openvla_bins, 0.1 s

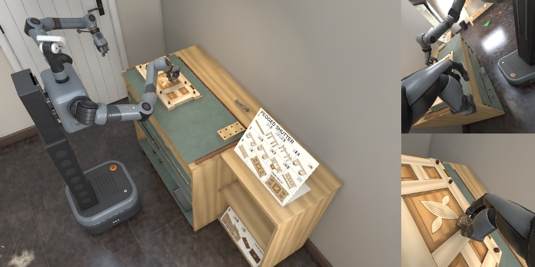R -182 -358 2109, 1 65 76, 53 -65 55, 24, tips 16 27 123, 25 68 125, 6 68 125, -13 42 57. L -653 -532 2148, 0 65 76, -66 -57 49, 20, tips 17 -21 107, 26 -72 109, 6 -44 75, -13 -40 67. Base. Camera 2294, 0 -65 -76

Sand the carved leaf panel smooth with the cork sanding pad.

118 121 136 129 123 121 24 128 128 128 128 128 128 128 128 128 128 128 128 128 128 128 128 128 128 53 128 128 128 128 128 128 128 128 128 128 128 128 128 128 128
